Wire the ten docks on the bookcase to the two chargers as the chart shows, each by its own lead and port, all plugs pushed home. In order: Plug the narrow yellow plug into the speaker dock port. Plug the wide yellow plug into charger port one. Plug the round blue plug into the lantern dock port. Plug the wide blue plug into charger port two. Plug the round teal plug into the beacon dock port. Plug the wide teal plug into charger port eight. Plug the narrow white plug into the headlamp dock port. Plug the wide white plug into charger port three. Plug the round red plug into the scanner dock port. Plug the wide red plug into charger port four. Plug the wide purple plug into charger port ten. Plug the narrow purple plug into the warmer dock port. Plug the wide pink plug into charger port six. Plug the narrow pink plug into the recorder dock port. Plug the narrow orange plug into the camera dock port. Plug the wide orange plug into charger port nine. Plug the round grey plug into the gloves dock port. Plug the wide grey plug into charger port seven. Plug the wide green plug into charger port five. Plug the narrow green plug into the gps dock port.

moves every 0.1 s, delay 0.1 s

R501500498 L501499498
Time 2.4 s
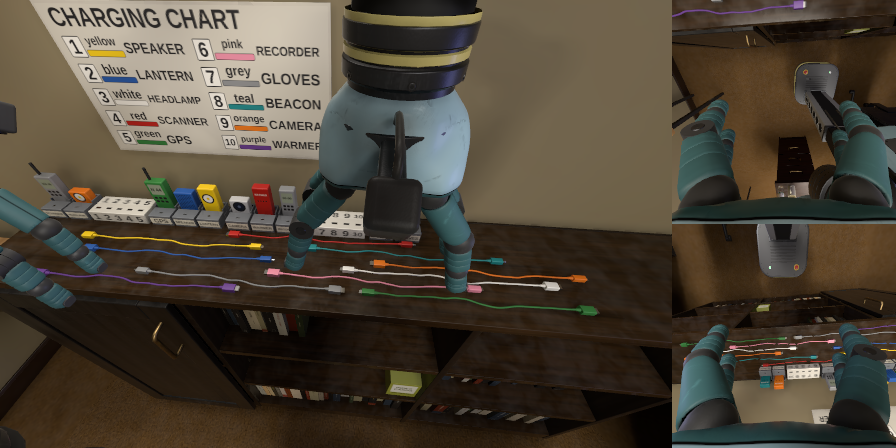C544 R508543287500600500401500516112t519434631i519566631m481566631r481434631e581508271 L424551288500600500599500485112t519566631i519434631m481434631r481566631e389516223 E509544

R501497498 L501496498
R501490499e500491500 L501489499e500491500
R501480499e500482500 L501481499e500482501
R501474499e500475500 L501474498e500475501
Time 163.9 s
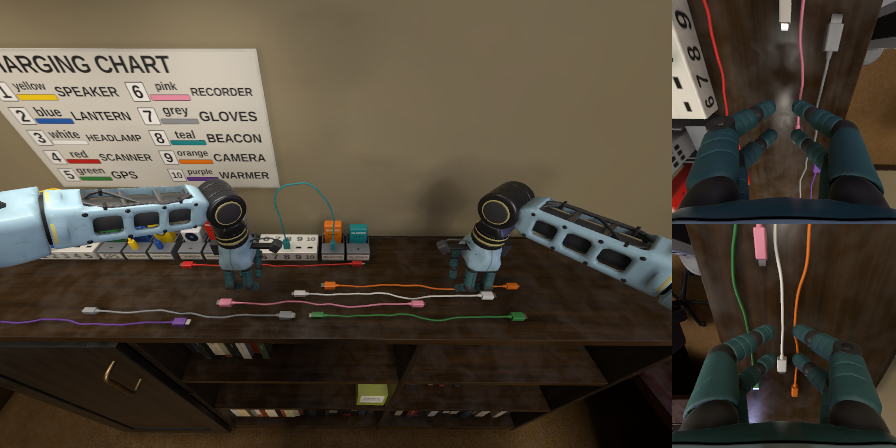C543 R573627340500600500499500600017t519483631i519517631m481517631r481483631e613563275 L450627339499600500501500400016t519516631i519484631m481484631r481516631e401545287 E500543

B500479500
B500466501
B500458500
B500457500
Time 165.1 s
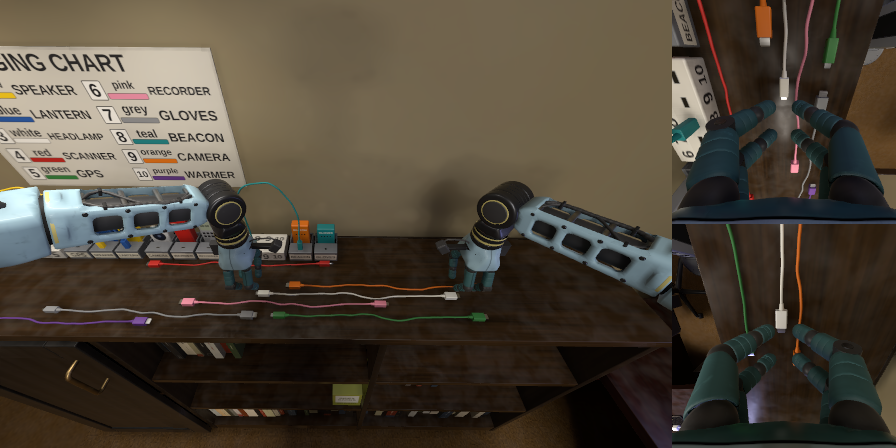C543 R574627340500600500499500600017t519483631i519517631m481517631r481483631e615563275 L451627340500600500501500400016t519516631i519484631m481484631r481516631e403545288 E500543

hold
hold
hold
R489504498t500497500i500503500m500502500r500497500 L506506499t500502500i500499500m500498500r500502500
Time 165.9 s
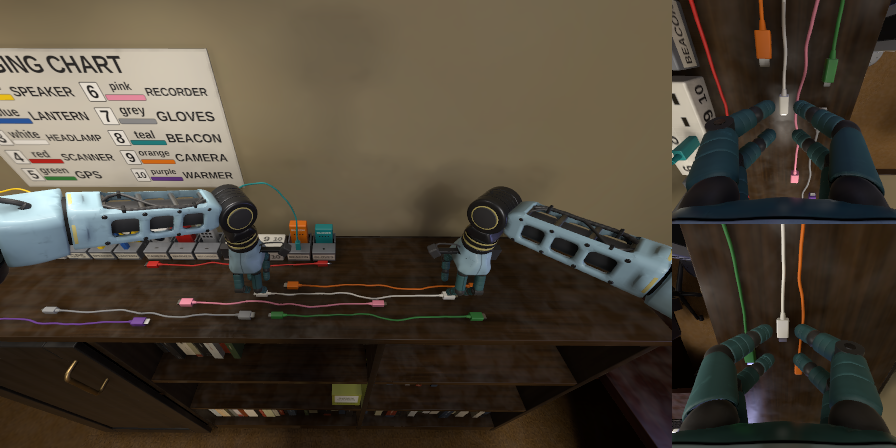C543 R568631340500600500499500600022t519480631i519519631m481519631r481481631e611564277 L455631340499600499501499400018t519517631i519483631m481483631r481517631e404547291 E500543

R487518498 L511520498
R495513498 L503514498
R499509498 L500510498
R500505498
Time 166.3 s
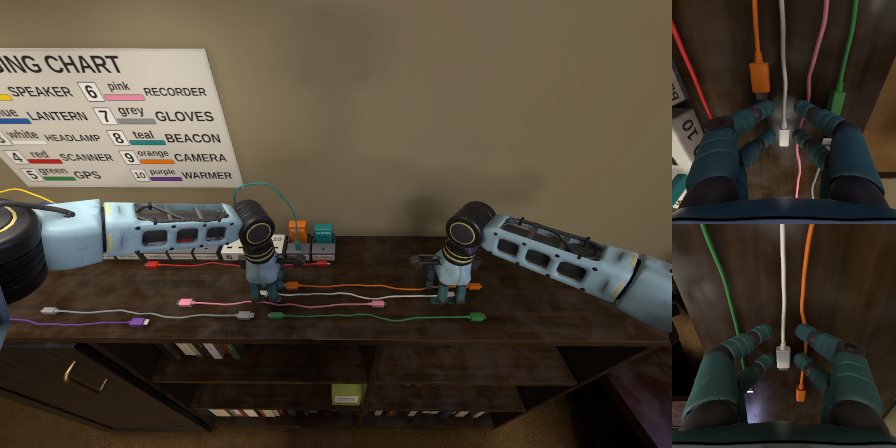C543 R562639339501600500500500600023t519480631i519520631m481519631r481480631e608568279 L461639339500600499500499400019t519518631i519482631m481483631r481518631e409552293 E500543

hold
hold
hold
hold
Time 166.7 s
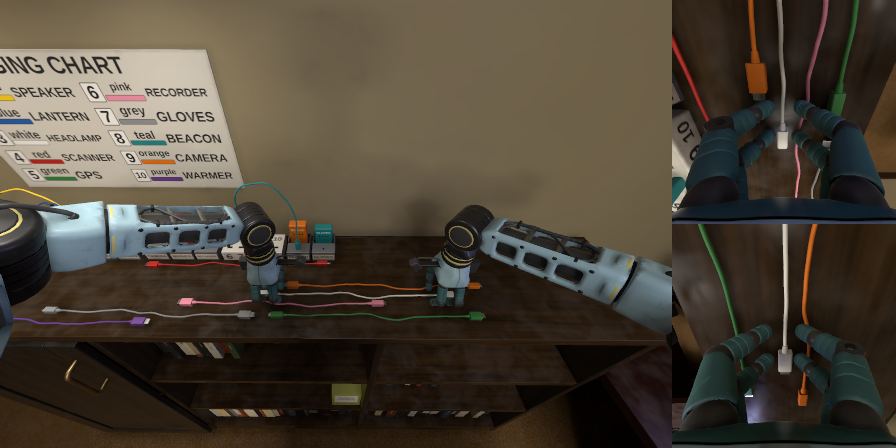C543 R562640339501600501500499600023t519480631i519520631m481519631r481480631e608568280 L461640340499600499500499400019t519518631i519483631m481483631r481517630e409552294 E500543

Rt500505500i500495500m500495500r500504500 Lt500495500i500505500m500506500r500497501
hold
Rt500505500i500495500r500504500 Lt500495500
Rt500505500i500495500m500495500r500504500 Lt500495500i500505500m500506500r500502501
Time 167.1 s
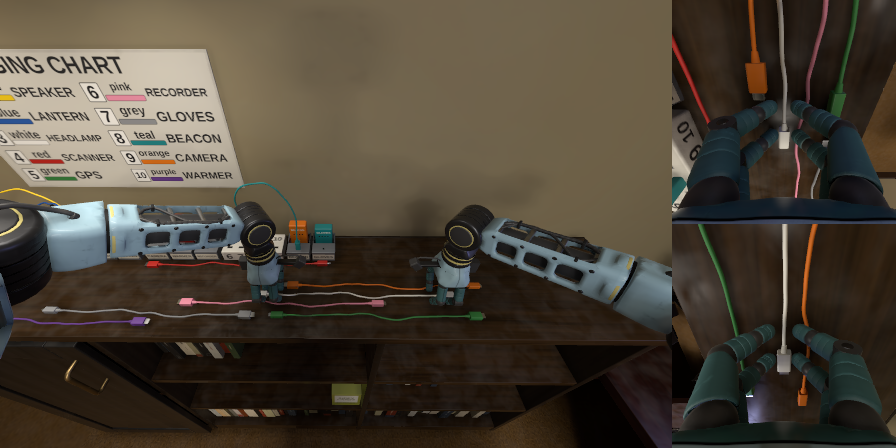C543 R562640339501600501500499600016t519484631i519516631m481516631r481483631e608568280 L461640340499600499500499400011t519513631i519486631m481487631r481516631e409552294 E500543

Rt500505500i500495500m500495500r500504500 Lt500495500i500505500m500506500r500502500
Rt500505500i500495500m500501500r500499500 Lt500495500m500506500
Rt500505500i500495500m500501500r500499500 Lt500495500i500505500m500500499
Rt500505500i500495500 Lt500494500i500505500m500499499r500502501
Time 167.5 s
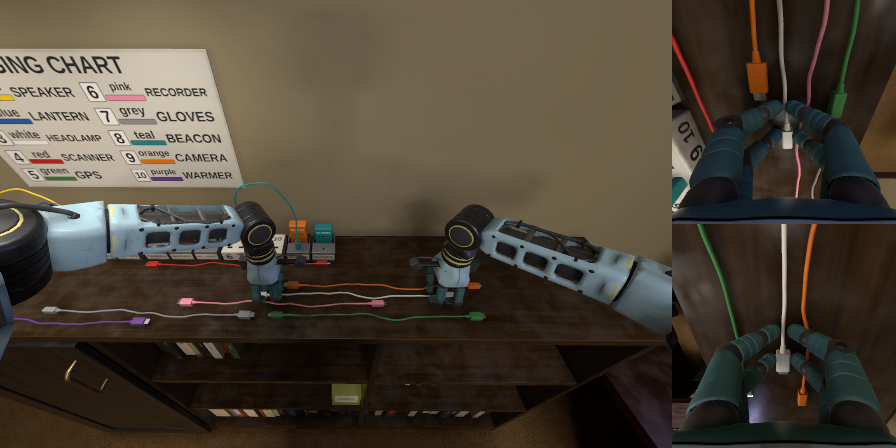C543 R562640339501600500500500600005t519490631i519511631m481515631r481483631e608568280 L461640340499600499500499400001t519508631i519491631m481491632r481518630e409552294 E500543

Rt500505500i500495500 Lt500494500i500505500
Rt500505500i500495500 Lt500494500i500506500
Rt500506500i500494500 Li500507499
Rt500507499i500493499 Lt500496498i500505498m500502500r500501501
